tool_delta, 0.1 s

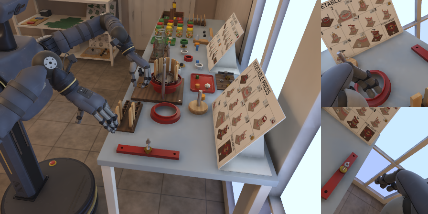R -181 486 575, 0 100 0, 99 0 -13, 96, tips 15 -12 123, 21 106 124, 4 106 125, -13 107 122, -28 104 102. L -73 531 894, -6 94 -33, -98 1 21, 19, tips 14 -30 125, 24 -64 126, 6 -64 126, -10 -40 65, -22 -39 59. Base. Camera 689, 2 59 81, 100 -4 0

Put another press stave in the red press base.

R500500500 L543505538501509495499t500500500i500500500m500500500r500500501l500500500 B500500500
